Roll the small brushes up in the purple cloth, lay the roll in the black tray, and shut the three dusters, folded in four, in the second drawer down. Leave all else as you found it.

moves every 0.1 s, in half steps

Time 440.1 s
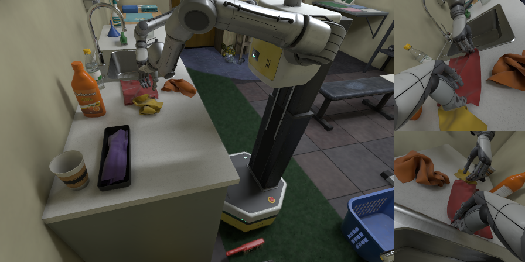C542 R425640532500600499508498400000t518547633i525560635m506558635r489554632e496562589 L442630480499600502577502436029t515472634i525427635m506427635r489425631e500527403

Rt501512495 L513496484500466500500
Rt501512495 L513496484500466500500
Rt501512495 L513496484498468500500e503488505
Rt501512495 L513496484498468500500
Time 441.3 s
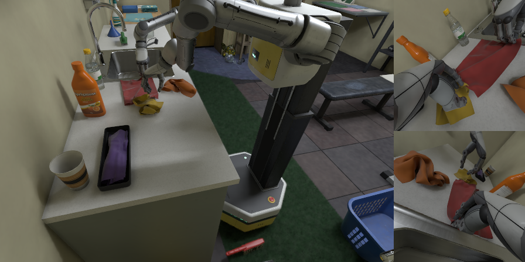C542 R425640532500600499508499400000t518547633i525560635m506558635r489554632e496562589 L447629472499600501600501503029t515472634i525426635m506426635r489425631e500527404

Rt501512495 L512508490500466500500
Rt501512495 L512508488500468500500
Rt501512495 L512508488498468500500e501500529
Rt501512495 L512506488498466500500e502496531
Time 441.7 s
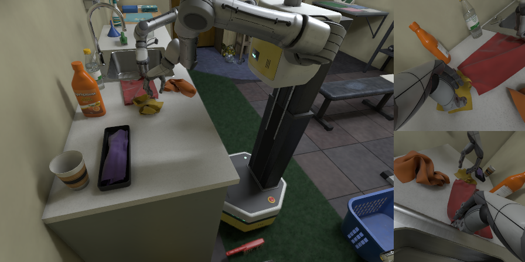C542 R425640532500600499508499400000t518547633i525560635m506558635r489554632e496562589 L449631470499600501596501527029t515472634i525426635m506426635r489425631e500528408

Rt501512495 L512506490498466500500
Rt501512495 L510506490500468500500
Rt501512495 L511506488500468500500
Rt501512495 L510506490498470500500
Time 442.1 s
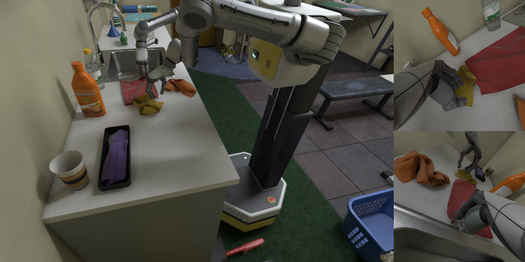C542 R425640532500600499508498400000t518547633i525560635m506558635r489554632e496562589 L451632467499600501587501549029t515472634i525426635m506426635r489425631e500529412

Rt501512495 L510506492498476500500
Rt501512495 L507504495498484502500
Rt501512495 L505502497500492502500
Rt501512495
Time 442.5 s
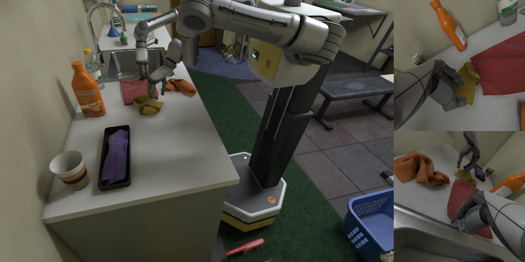C542 R425640532500600499508498400000t518547633i525560635m506558635r489554632e496562589 L452633467498600499580502560029t515472634i525426635m506426635r489425631e500530415

Rt501512495
Rt501512495
Rt501512495 L502508498
Rt501512495 L502526498
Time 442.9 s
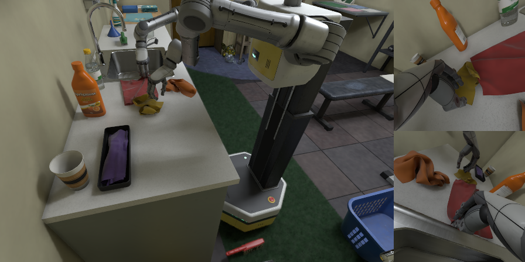C542 R425640532500600499508499400000t518547633i525560635m506558635r489554632e496562589 L452634466498600500580502560029t515472634i525426635m506426635r489425631e500530415

Rt501512495 L501540496e496526511
Rt501512495 L501546496498500500500e496532511
Rt501512495 L501538496e494538499
Rt501512495 L502524498
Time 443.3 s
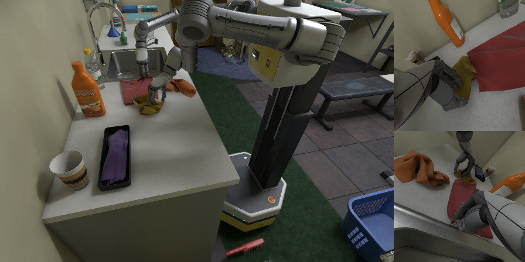C542 R425640532500600499508498400000t518547633i525560635m506558635r489554632e496562589 L452642466499600498580502560029t515472634i525426635m506426635r489425631e498537416

Rt501512495
Rt501512495
Rt501512495
Rt501512495
Rt501512495
Rt501512495 L502502498
Rt501512495 L502504498
